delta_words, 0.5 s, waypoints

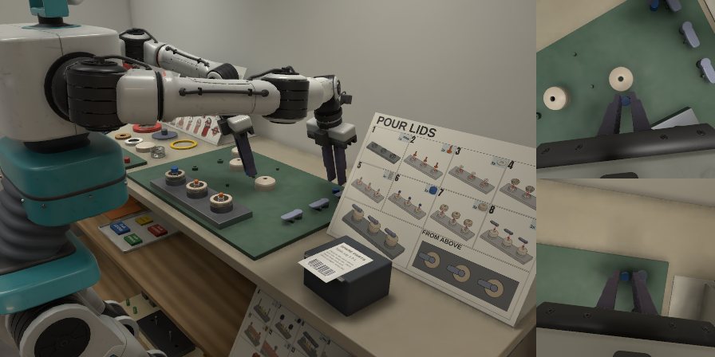R 182 472 1130, 18 97 16, 65 1 -76, 26. L -52 453 1145, 23 97 9, 36 0 -93, 18. Base. Camera 528, 0 39 92, 100 1 0

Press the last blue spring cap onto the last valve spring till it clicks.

R right 0 L left 33 up 22 near 102 tipaway 0 close 9 B500500500
